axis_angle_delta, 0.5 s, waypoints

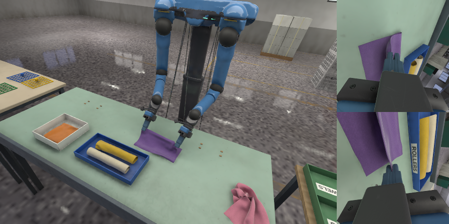R 467 -132 62, 72 -2 -70, 69 -3 72, 2. L 491 128 61, 69 -17 -70, 68 -17 71, 3. Base. Camera 1186 326 824, -75 -31 -58, -43 90 8

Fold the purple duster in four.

right position: -1.8 0.0 -2.4; rotation: 0.43 -0.89 0.16 0.2; gripper: 0.0
left position: -1.9 0.0 -2.4; rotation: -0.47 -0.88 -0.02 0.1; gripper: 0.3
base: 0.0 0.0 0.0
